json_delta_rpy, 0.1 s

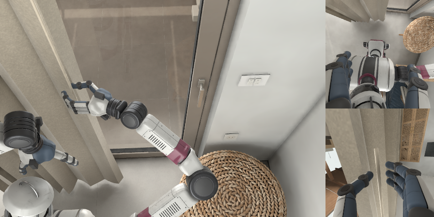R 560 -100 1362, 42 91 0, -91 42 0, 28, tips 0 -25 145, 23 22 147, 0 22 147, -23 23 146. L 314 -53 1350, 0 0 -100, 0 -100 0, 126, tips 0 76 145, 23 -74 147, 0 -74 147, -23 -74 147. Camera -32 -377 2272, 49 -3 -87, -4 -100 1

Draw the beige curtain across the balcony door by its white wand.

{"right": {"position": {"x": 0.3, "y": 1.0, "z": -0.6}, "grip": 0.16, "thumb": {"thumb_x": 0.0, "thumb_y": 1.2, "thumb_z": 0.0}, "index": {"index_x": 0.0, "index_y": -1.5, "index_z": 0.0}, "middle": {"middle_x": 0.0, "middle_y": -1.5, "middle_z": 0.0}, "ring": {"ring_x": 0.0, "ring_y": -1.1, "ring_z": 0.0}}}
